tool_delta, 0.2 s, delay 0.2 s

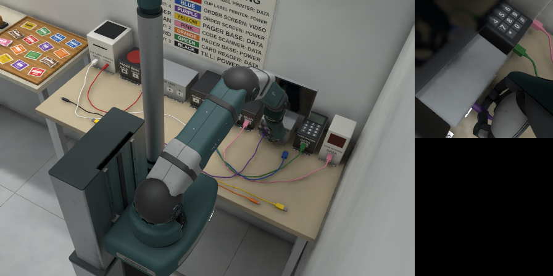R 285 1159 1085, -44 80 40, 74 58 -33, 0, tips 16 36 106, 19 56 109, 7 45 63. Base. Camera 2039, 5 74 67, 100 -6 0

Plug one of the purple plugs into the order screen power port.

R507500501500500499501t504519488i504481486m500500500 B500500500
